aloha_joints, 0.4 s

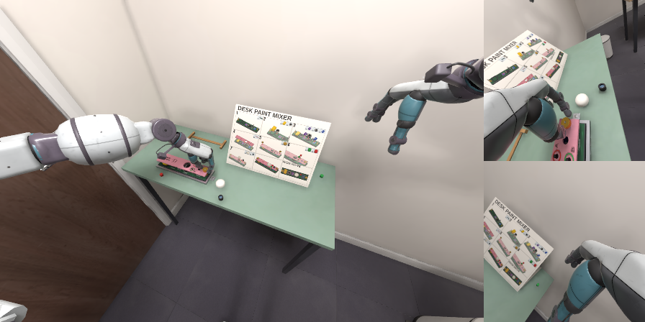R joints 78 67 -35 128 -116 92 -132, 616 -319 369, 0 0 -100, 100 0 0, 119, tips 21 -14 152, 30 130 154, 6 130 155. L joints 92 65 -88 105 100 -45 -43, 641 260 67, 2 1 -100, -31 95 0, 3, tips 8 -42 153, 37 -76 154, 9 -56 87. Torso joints 483. Base. Head 9 48. Camera 193 12 645, 66 11 -74, 16 -99 0
[1.598, 1.138, -1.536, 1.836, 1.751, -0.784, -0.748, 0.03, 0.008, -0.042, 0.153, 0.037, -0.076, 0.154, 0.009, -0.056, 0.087, 1.364, 1.170, -0.605, 2.229, -2.024, 1.613, -2.311, 1.00, 0.021, -0.014, 0.152, 0.030, 0.130, 0.154, 0.006, 0.130, 0.155, 0.483, 0.000, 0.000, 0.000, 0.158, 0.832]

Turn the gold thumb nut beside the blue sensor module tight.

[1.598, 1.138, -1.536, 1.836, 1.752, -0.784, -0.749, 0.03, 0.024, -0.044, 0.152, 0.024, -0.073, 0.153, 0.009, -0.056, 0.087, 1.363, 1.170, -0.605, 2.229, -2.024, 1.613, -2.311, 1.00, 0.021, -0.014, 0.152, 0.030, 0.130, 0.154, 0.006, 0.130, 0.155, 0.483, 0.000, 0.000, 0.000, 0.156, 0.833]
